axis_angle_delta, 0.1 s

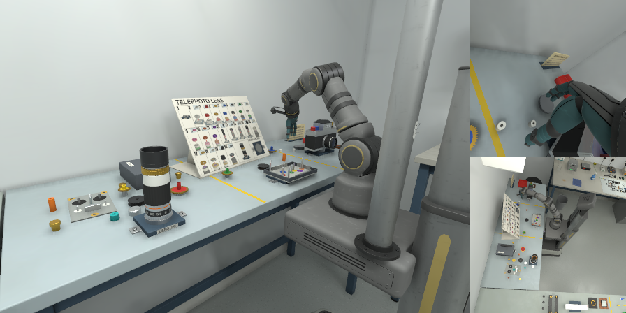R 533 -294 80, 0 0 -100, 38 -92 0, 76, tips 12 -5 104, 20 83 105, 5 84 105. Base. Camera -222 712 314, 73 -63 -27, -65 -76 2

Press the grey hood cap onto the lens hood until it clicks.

position: 0.8 -6.4 -1.7; rotation: 0.02 0.01 -1.00 2.0; gripper: 7.6; thumb: 0.0 0.0 0.0; index: 0.0 0.1 0.0; middle: 0.0 0.0 0.0
base: 0.0 0.0 0.0
